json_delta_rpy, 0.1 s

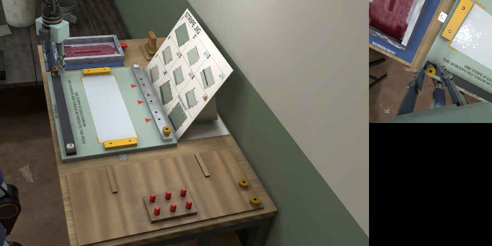R 319 355 63, -1 0 -100, 69 -72 -1, 39. Base. Camera 241 -1023 943, 32 71 -63, 94 -32 12

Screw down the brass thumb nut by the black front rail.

{"arm": {"position": {"x": 0.4, "y": -0.9, "z": 0.0}, "rotation": {"roll": -0.4, "pitch": -0.2, "yaw": 4.4}}}
